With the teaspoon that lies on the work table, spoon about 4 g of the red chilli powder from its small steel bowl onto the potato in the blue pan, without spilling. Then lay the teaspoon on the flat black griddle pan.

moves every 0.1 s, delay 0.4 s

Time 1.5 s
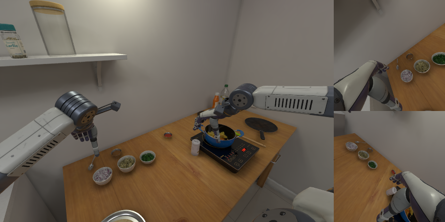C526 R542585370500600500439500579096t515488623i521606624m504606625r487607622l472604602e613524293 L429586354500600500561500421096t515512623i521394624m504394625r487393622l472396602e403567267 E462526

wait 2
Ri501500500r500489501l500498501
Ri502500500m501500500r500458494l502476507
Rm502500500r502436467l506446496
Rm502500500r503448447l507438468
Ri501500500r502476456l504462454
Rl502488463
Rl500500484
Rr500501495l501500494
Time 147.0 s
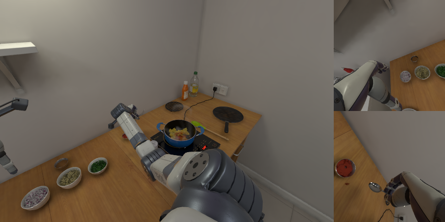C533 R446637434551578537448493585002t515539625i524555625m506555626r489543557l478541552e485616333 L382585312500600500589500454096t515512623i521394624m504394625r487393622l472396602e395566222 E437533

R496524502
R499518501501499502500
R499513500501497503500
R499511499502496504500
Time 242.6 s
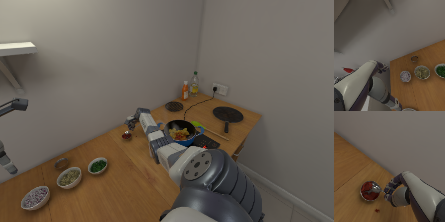C533 R437661436488599506429487569002t515539625i524555625m506555626r489543557l478541552e495610344 L382585312500600500589500454096t515512623i521394624m504394625r487393622l472396602e394566222 E437533

hold
hold
hold
hold
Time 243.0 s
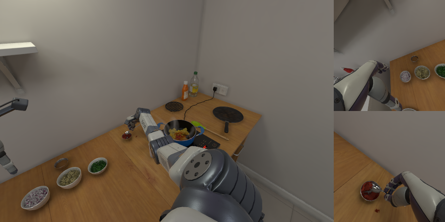C533 R437661436488599506429487569002t515539625i524555625m506555626r489543557l478541552e495610344 L382585312500600500589500454096t515512623i521394624m504394625r487393622l472396602e394566222 E437533

hold
hold
hold
hold
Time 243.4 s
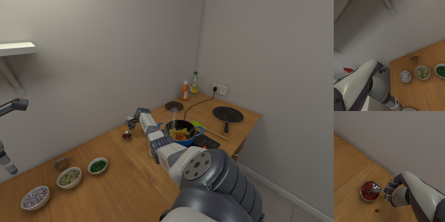C533 R437661436488599506429487569002t515539625i524555625m506555626r489543557l478541552e495610344 L382585312500600500589500454096t515512623i521394624m504394625r487393622l472396602e394566222 E437533

hold
hold
hold
hold
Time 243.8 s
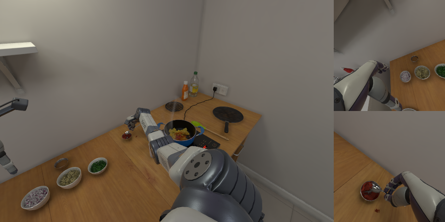C533 R437661436488599506429487569002t515539625i524555625m506555626r489543557l478541552e495610344 L382585312500600500589500454096t515512623i521394624m504394625r487393622l472396602e394566222 E437533

hold
hold
hold
hold
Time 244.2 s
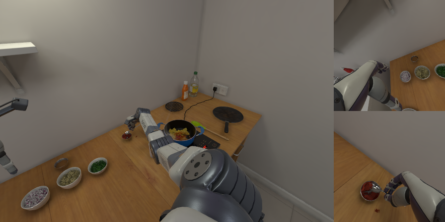C533 R437661436488599506429487569002t515539625i524555625m506555626r489543557l478541552e495610344 L382585312500600500589500454096t515512623i521394624m504394625r487393622l472396602e394566222 E437533

hold
hold
hold
hold
